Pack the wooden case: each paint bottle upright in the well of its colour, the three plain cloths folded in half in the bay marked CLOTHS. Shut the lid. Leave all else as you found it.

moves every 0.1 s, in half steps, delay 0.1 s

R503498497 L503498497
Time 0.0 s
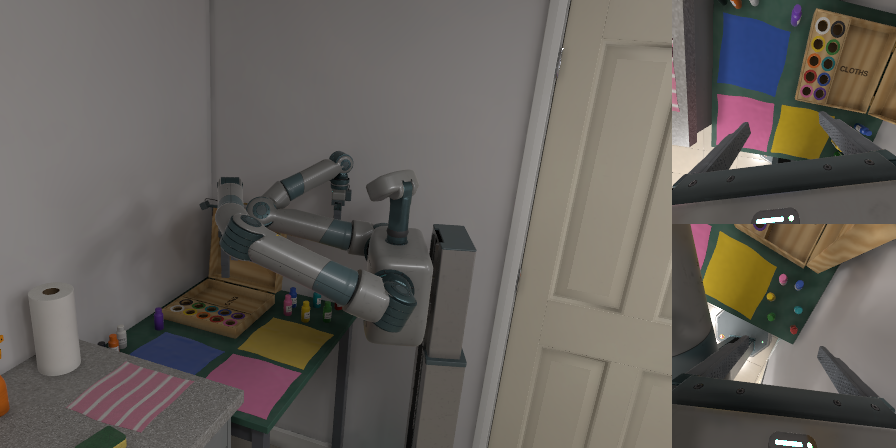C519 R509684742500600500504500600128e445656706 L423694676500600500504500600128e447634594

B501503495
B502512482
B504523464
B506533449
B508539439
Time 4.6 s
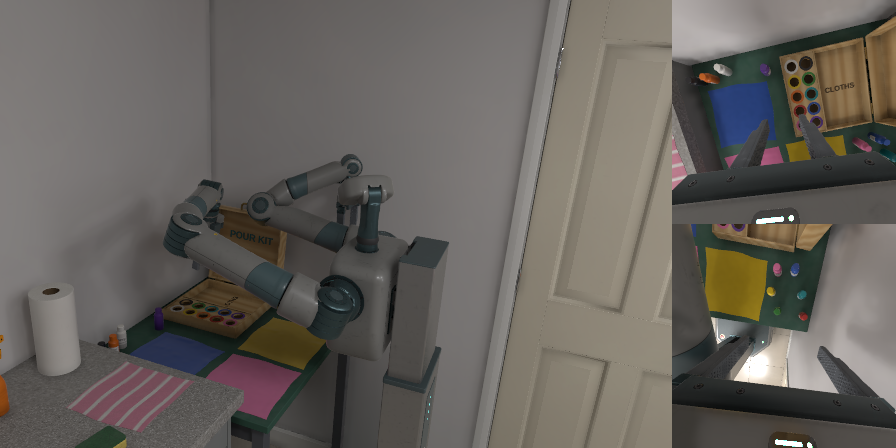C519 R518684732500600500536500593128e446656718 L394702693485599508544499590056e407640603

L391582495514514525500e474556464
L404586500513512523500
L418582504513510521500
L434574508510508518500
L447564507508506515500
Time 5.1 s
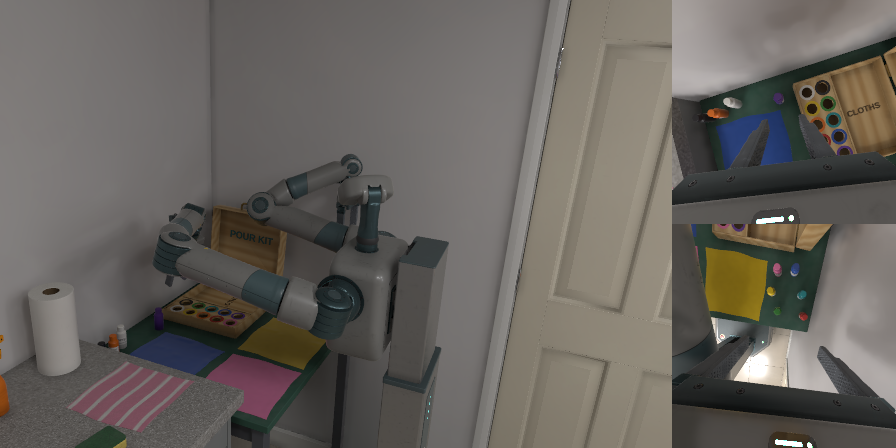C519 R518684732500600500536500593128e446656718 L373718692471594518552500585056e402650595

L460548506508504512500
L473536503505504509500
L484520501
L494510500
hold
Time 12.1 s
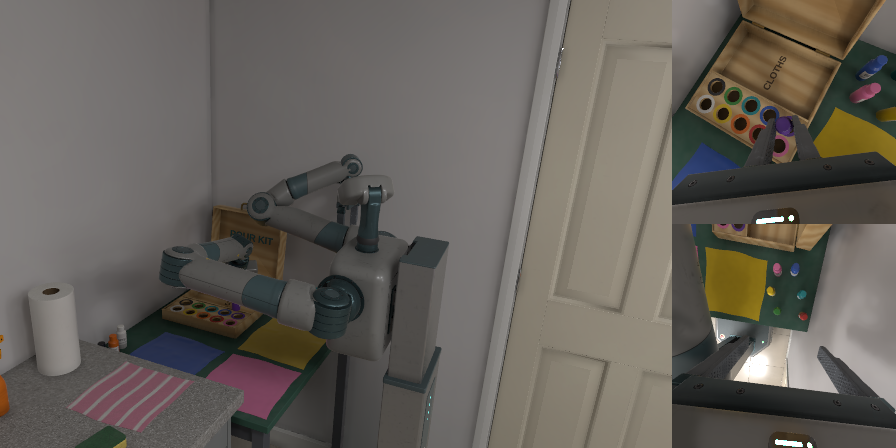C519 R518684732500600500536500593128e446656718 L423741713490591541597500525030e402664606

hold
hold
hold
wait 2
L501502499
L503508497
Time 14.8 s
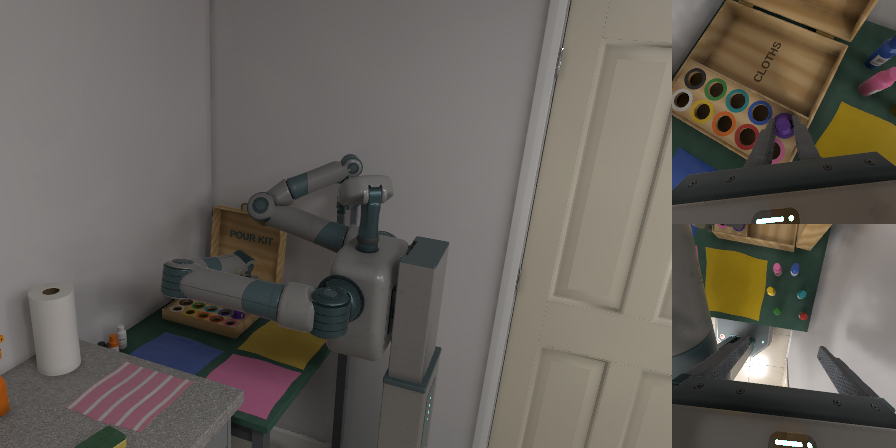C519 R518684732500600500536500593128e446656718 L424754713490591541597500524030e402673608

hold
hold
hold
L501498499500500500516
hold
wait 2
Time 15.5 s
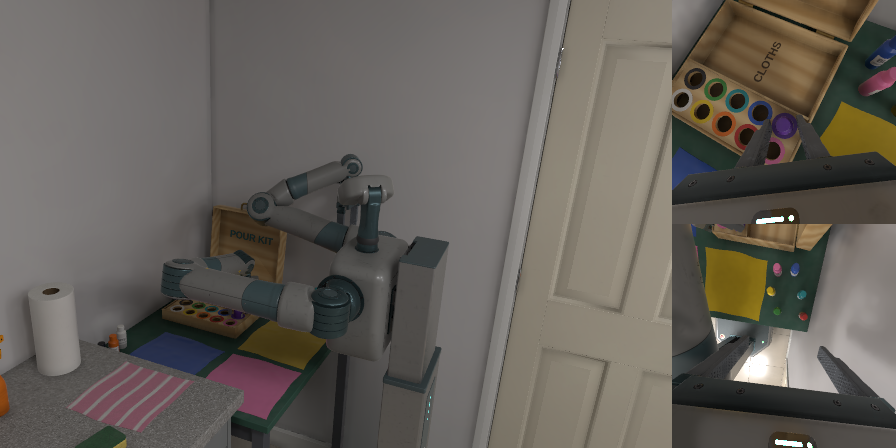C519 R518684732500600500536500593128e446656718 L424754713490591541597500524046e402673608

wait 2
L500480497
L500462497
L500434497
L495418494500496500500
L468422483500484500500
L441440470500472500500
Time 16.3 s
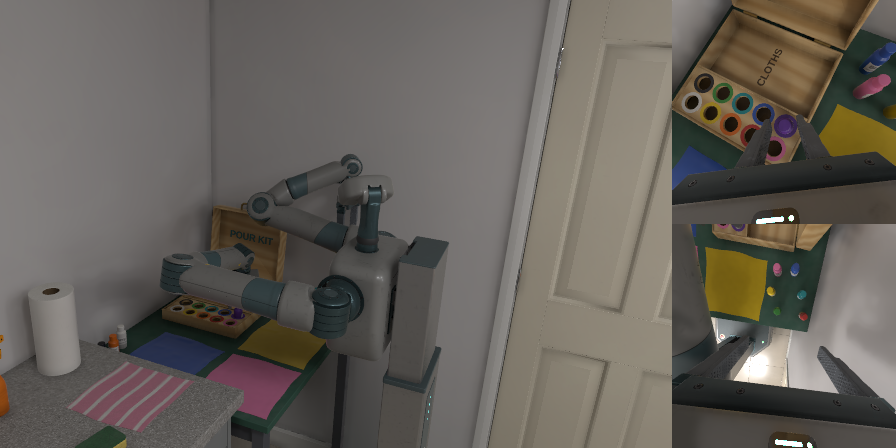C519 R518684732500600500536500593128e446656718 L424747713490591541597500524046e402668607

L416464457500460500500
L402482450500456500500
L398492449500452500500
L397498447500452500500
L400498447500450500500
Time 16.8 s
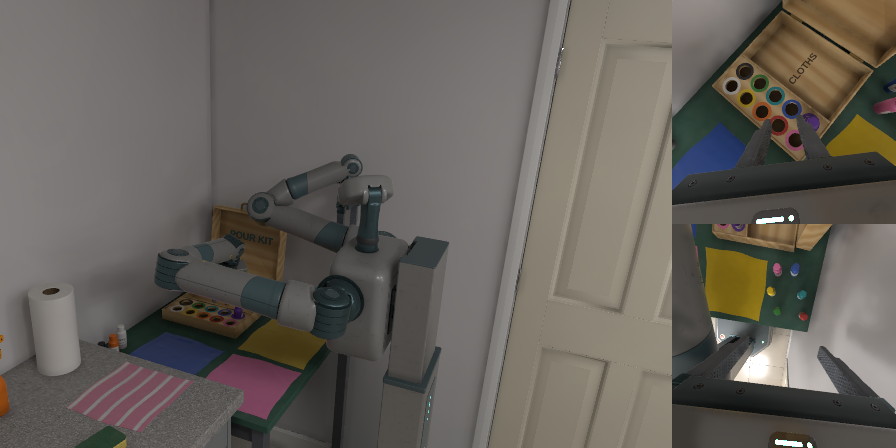C519 R518684732500600500536500593128e446656718 L408739705480591537588500547046e400663599

L400500447500452500500
L400500447500452503500
L398500446500452503500
L400500447499450501500
L398498446500450500500
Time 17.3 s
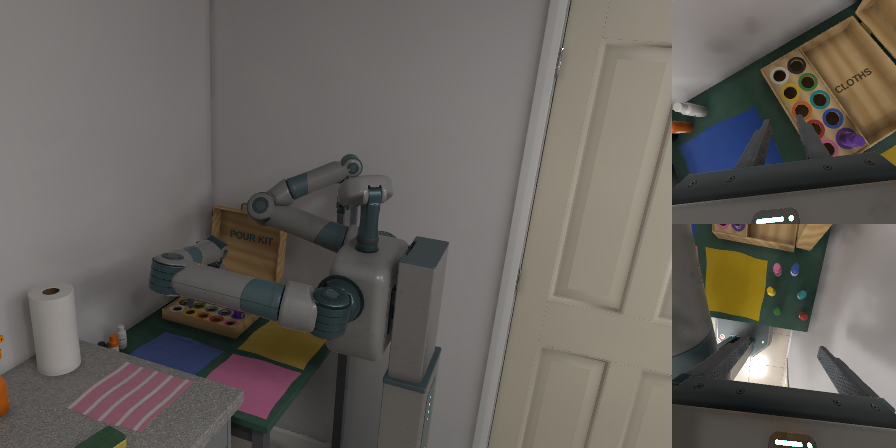C519 R518684732500600500536500593128e446656718 L388739695469591529568500573046e399663593

L401498446500450500500
L401498446500452500500
L401500446501452501500
L401500446501452501500
L401500443500450503500
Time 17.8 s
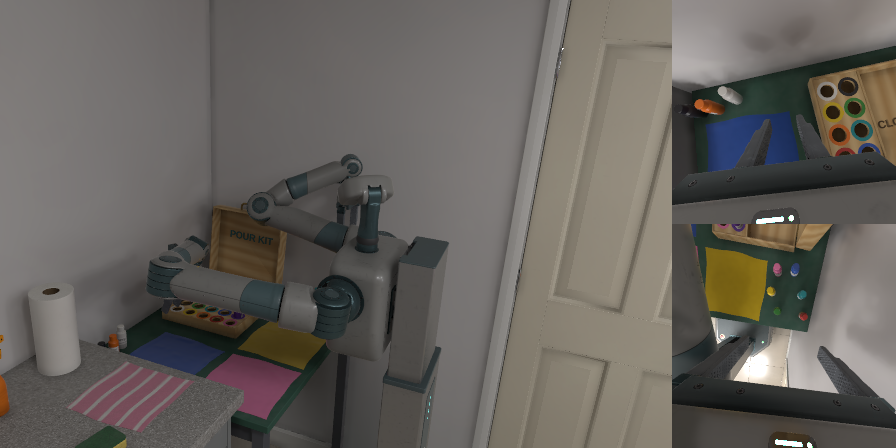C519 R518684732500600500536500593128e446656718 L368739685462591517540500592046e398664589

L403498445499450501500
L403498445499452501500
L404498446500452500500
L404500446501452501500
L408508448501452501500
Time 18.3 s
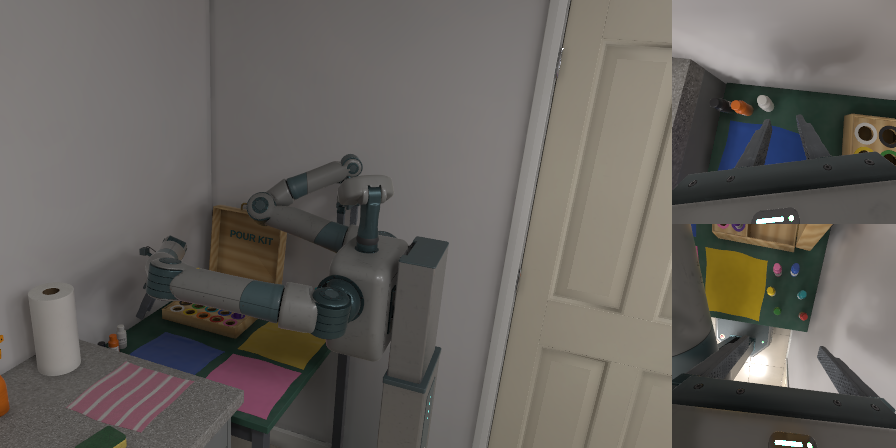C519 R518684732500600500536500593128e446656718 L348740674458591503508500600046e398665590

L425532457500462503500
L444558467499472501500
L469572480499484501500
L485570489
L496558496
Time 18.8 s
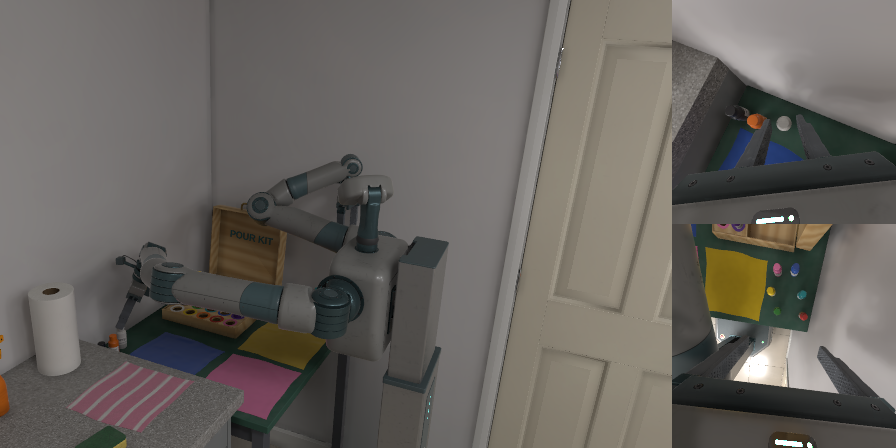C519 R518684732500600500536500593128e446656718 L334747666459591493483500599046e399671595

L500544497
L503528497
hold
hold
hold
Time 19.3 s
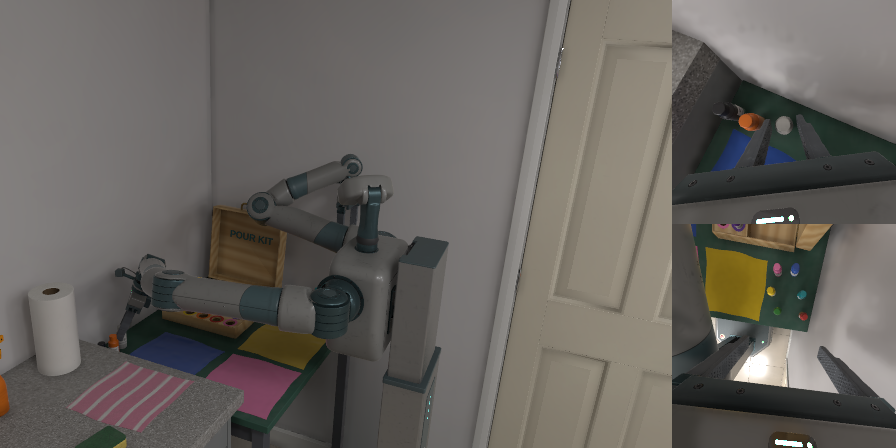C519 R518684732500600500536500593128e446656718 L333756666458591492482500598046e399676596

hold
L501498499500500500496
hold
L501498499500500500496
hold
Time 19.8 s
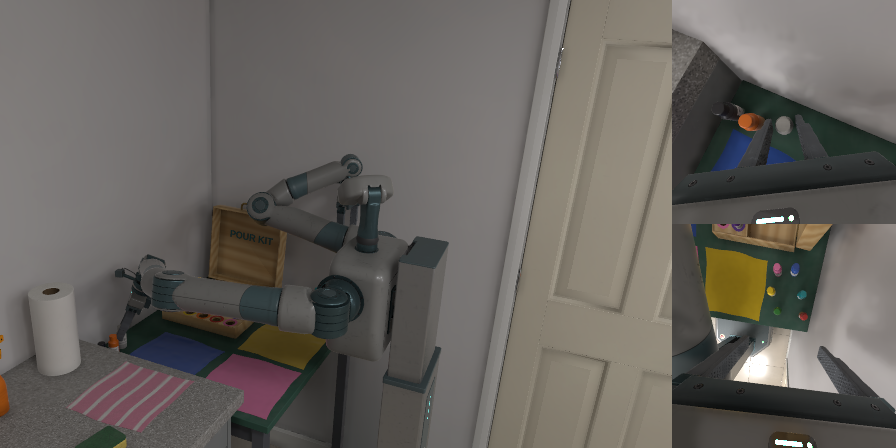C519 R518684732500600500536500593128e446656718 L333756666458591492482500598038e399676596

L503498500500500500496
hold
L503498500500500500496
hold
L501498499501500501496
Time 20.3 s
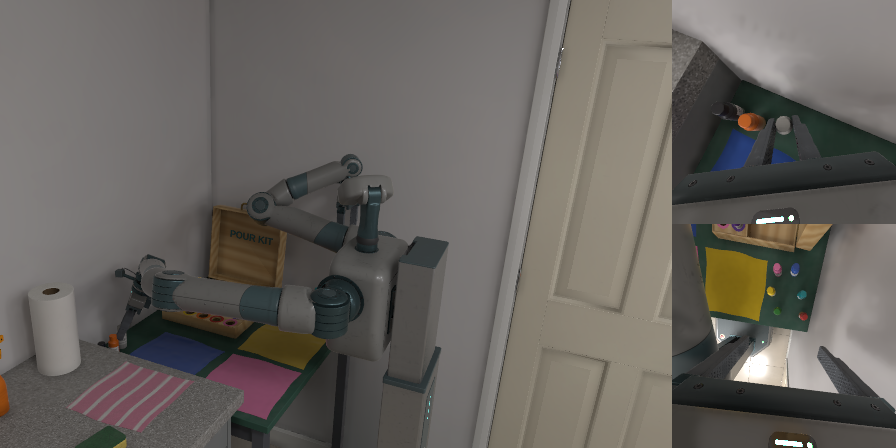C519 R518684732500600500536500593128e446656718 L333756666458591492482500598031e399677596

hold
hold
hold
L501482499
L501462499
L503436500
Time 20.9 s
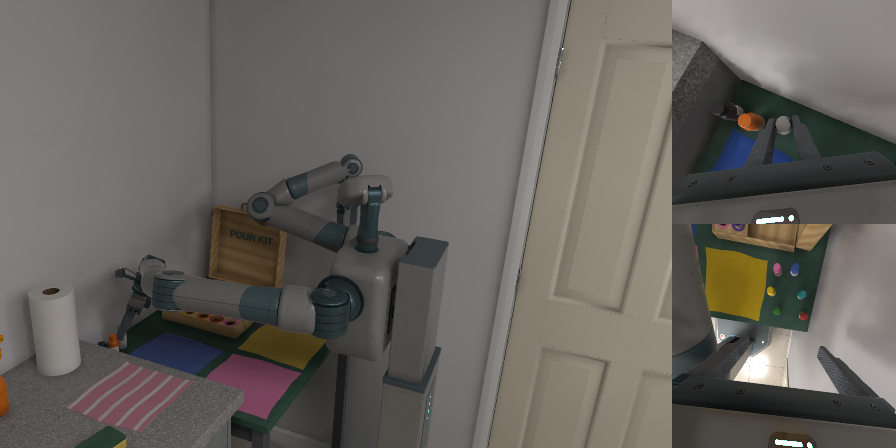C519 R518684732500600500536500593128e446656718 L333756666458590492482500598030e399676596

L505418503
L518412527500508500500
L535418552499518499500
L552440582499528499500
L562466600500534500500e514482555
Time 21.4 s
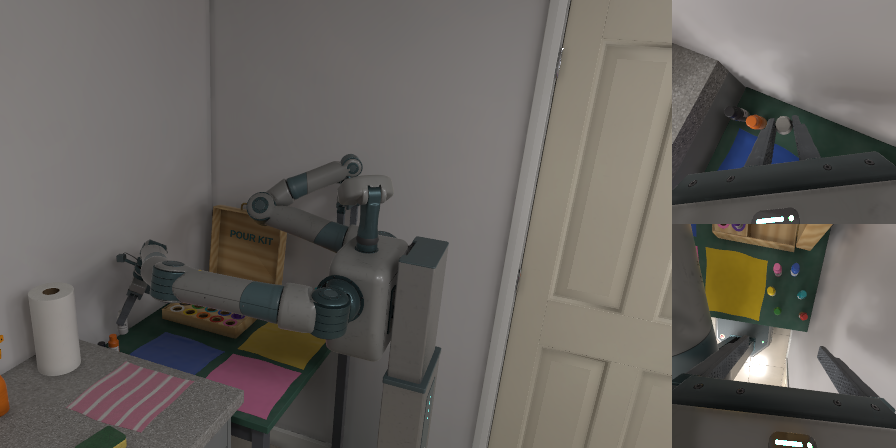C519 R518684732500600500536500593128e446656718 L335742669458590494485500599030e399668596

L569486610500538500500e516494560
L571494613500540500500e519496563
L573496615500540500500e520506565
L574496616503540500500e522504566
L574498616503540500500e524508569
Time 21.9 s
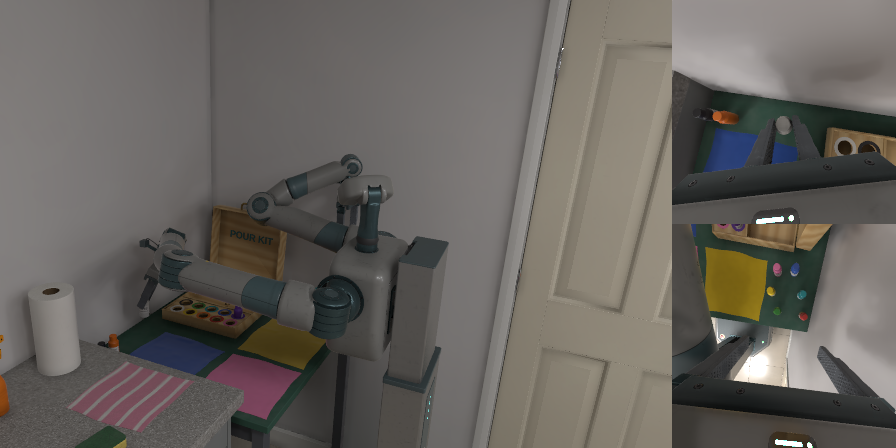C519 R518684732500600500536500593128e446656718 L348738690458591504510500599030e402665607

L573498615503540500500e526514568
L569498607500538500500e530512570
L565500597500534500500e529516563
L552510577500528500500
L538522555500520500500
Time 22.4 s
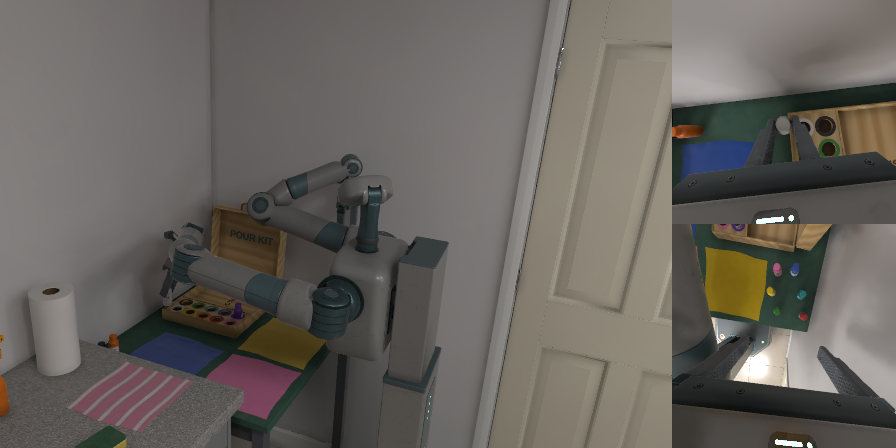C519 R518684732500600500536500593128e446656718 L361738713461591515536500593030e407667620

L522530531501512501500
L512530513
L504522502
hold
hold
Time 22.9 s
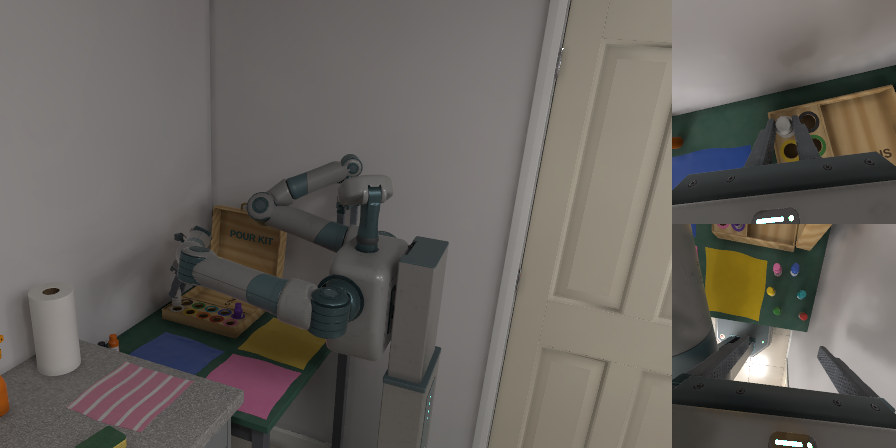C519 R518684732500600500536500593128e446656718 L366744720462590519544500590030e409671625

hold
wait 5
L502500496
L503504495
L503508495
L504510496
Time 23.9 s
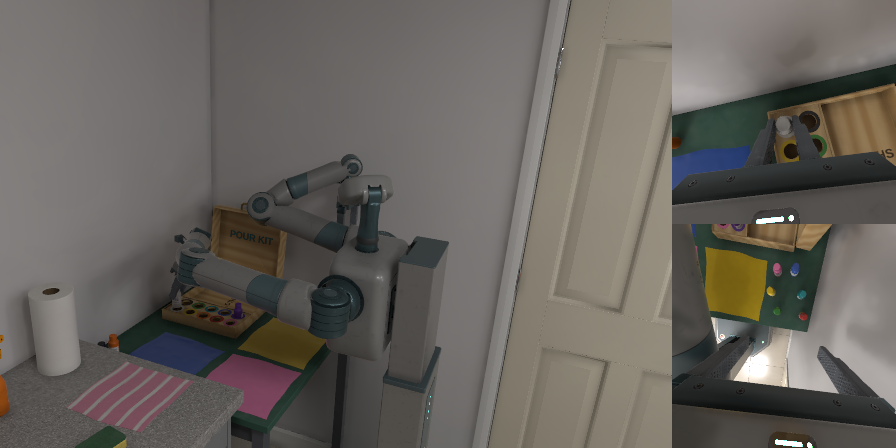C519 R518684732500600500536500593128e446656718 L366745720462590519544500590030e409671625

L503512497
L503512497
L503514497
L503514497
L503514497
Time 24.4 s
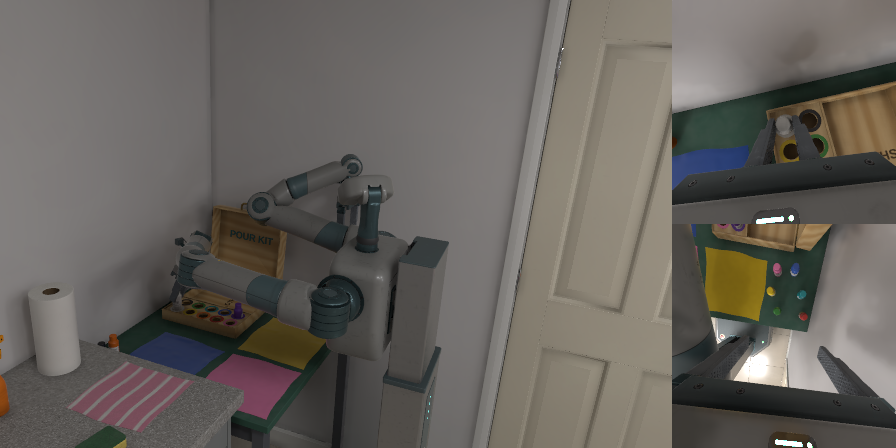C519 R518684732500600500536500593128e446656718 L366748720462590519544500590030e409673625

L502514496
L500512497
L500512497
L501512499
L503514497
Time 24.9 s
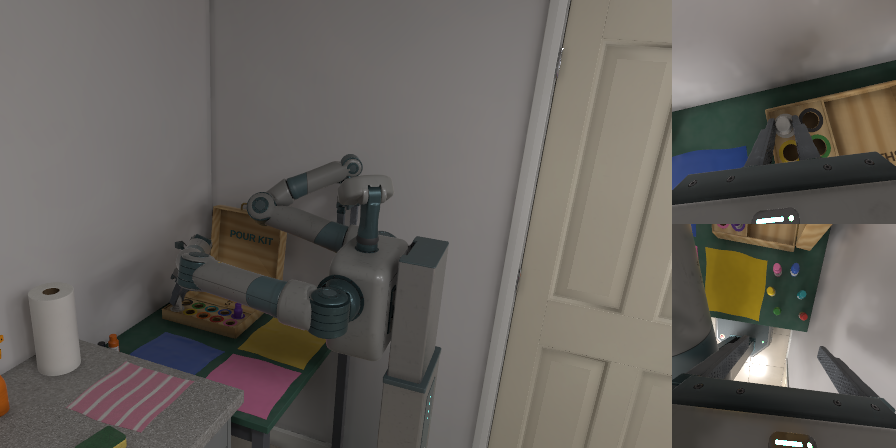C519 R518684732500600500536500593128e446656718 L366751720462590519544500590030e409675625

L503514497
L503512497
L502512496
L500510497
hold
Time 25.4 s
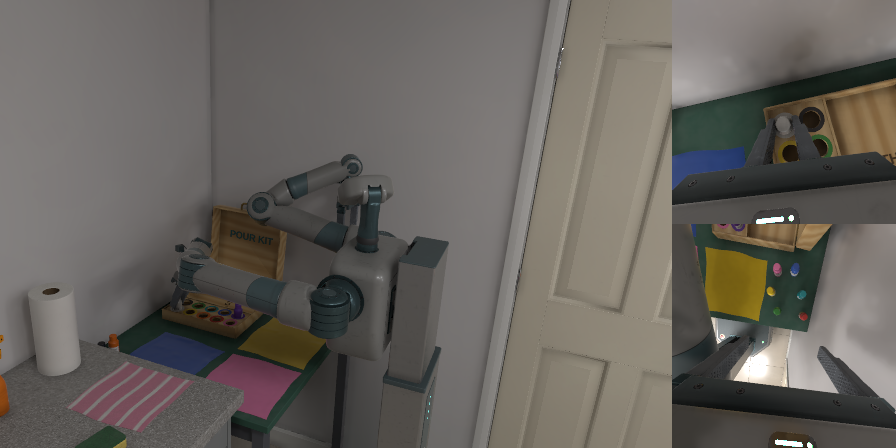C519 R518684732500600500536500593128e446656718 L366754720462590519544500590030e409676625

hold
hold
L503500497500500500516
hold
hold
hold
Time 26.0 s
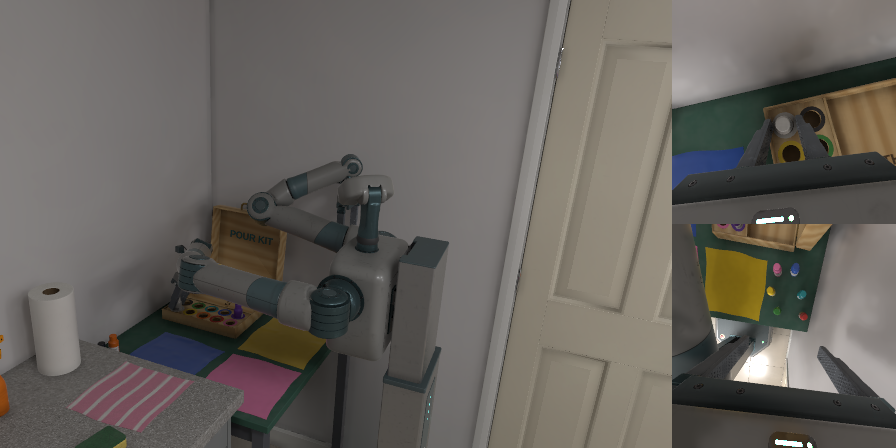C519 R518684732500600500536500593128e446656718 L366755720462590519544500590046e409677625

hold
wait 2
L500480497
L497458497
L499432496
L496416490501496499500
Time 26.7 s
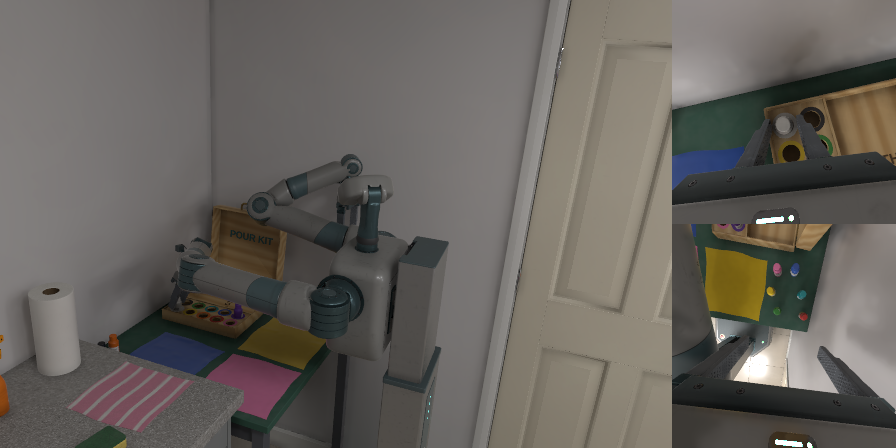C519 R518684732500600500536500593128e446656718 L366753720462590519544500590046e409676625

L482422462501486499500
L466438429500472500500
L452464401500462500500
L446482385500456500500
L442494380500454500500
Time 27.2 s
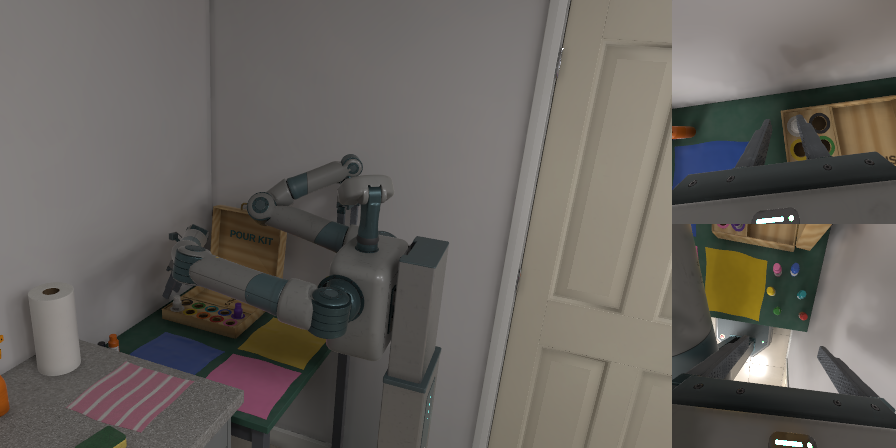C519 R518684732500600500536500593128e446656718 L362740712460590515534500594046e406667619

L442498378500452500500
L442500378499452499500
L441500376499452499500
L442500375499452499500
L443500376500452500500
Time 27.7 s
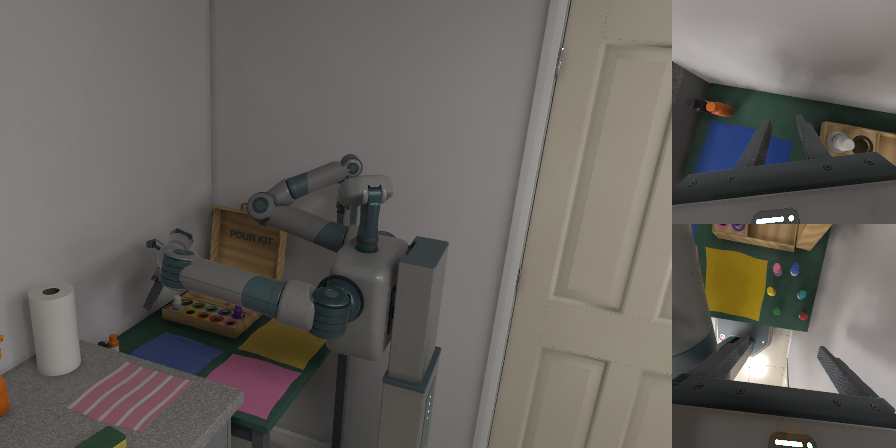C519 R518684732500600500536500593128e446656718 L350739688458591501502499600046e402666606

L443500376500450500500
L445500378500450500500
L445502378500452500500
L449510382497454500500
L456534403497462500500
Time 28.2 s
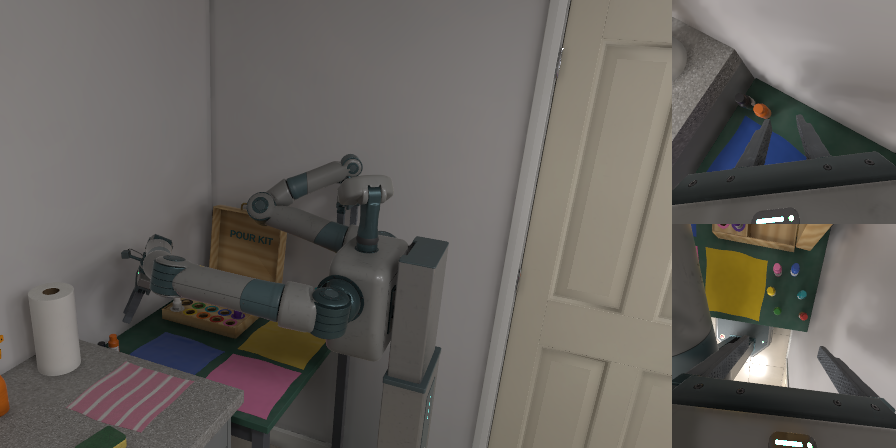C519 R518684732500600500536500593128e446656718 L339740664460591488469499595046e399666595

L471560432500474500500
L485574459500484500500
L494572481
L499558493
L501544499
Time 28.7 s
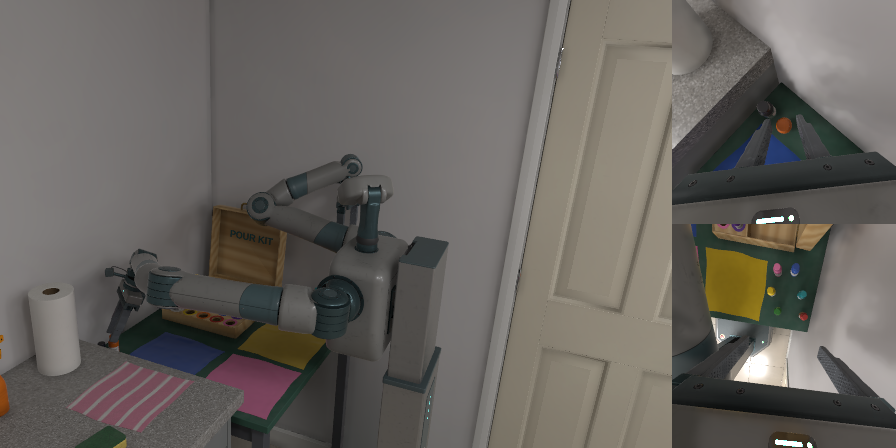C519 R518684732500600500536500593128e446656718 L332750651464591480452500588046e398672591

L503526500
L503514500
hold
hold
hold
